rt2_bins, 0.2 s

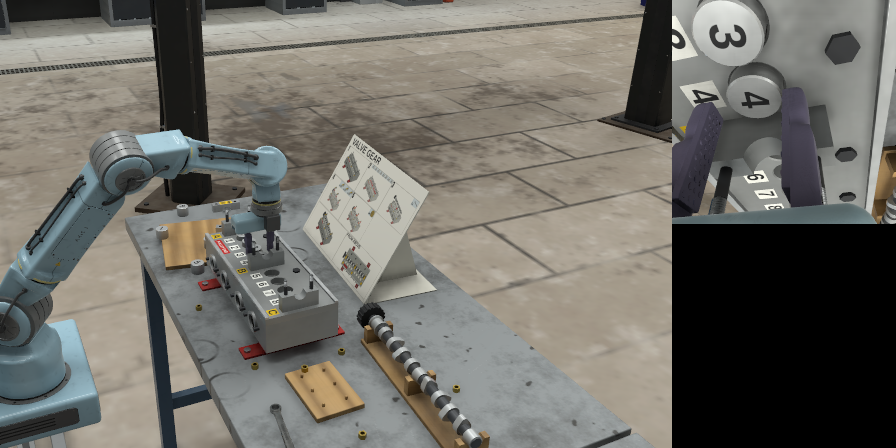R 597 -35 139, 0 1 -100, 100 0 0, 39. Base. Camera 71 -1447 922, 40 81 -43, 90 -44 1

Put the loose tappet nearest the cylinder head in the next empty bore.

0 123 143 142 122 127 133 118 128 128 128
